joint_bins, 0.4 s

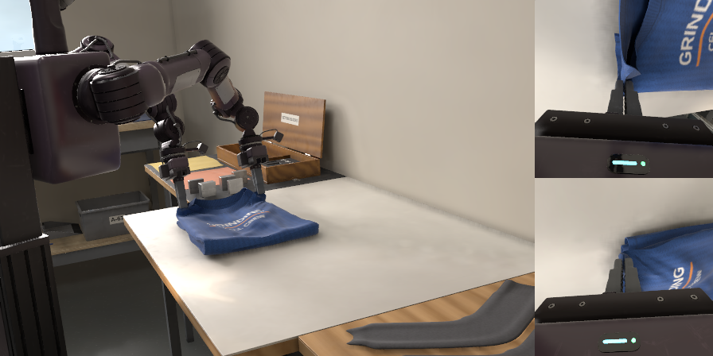R joints 101 -9 -139 50 -75 37 -13, 574 -97 877, -11 -27 -96, -37 -88 29, 3. L joints 109 20 -123 115 -43 11 -19, 362 -10 878, -11 -27 -96, -37 -88 29, 2. Torso joints 712. Base. Camera -617 -1333 1307, 69 69 -22, 70 -71 -8

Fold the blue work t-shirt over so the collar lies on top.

129 129 129 130 128 127 128 11 128 128 128 128 128 128 128 0 128 128 128 128
